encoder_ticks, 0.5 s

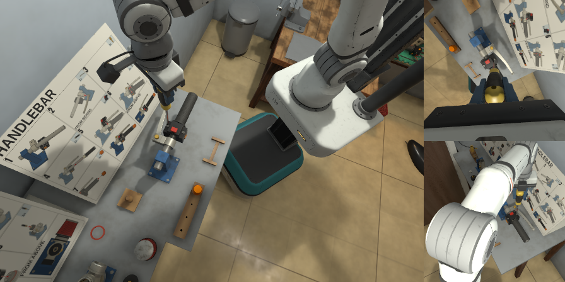R joints 12 22 91 -1 71 156, 571 -113 285, -8 0 -100, 21 -98 -2, 31. Torso joints 497. Camera 685 174 745, -30 -26 -92, -85 52 13
2185,2303,3089,2036,2852,3823,31,497

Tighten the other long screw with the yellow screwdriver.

2176,2286,3114,2007,2807,3077,0,497
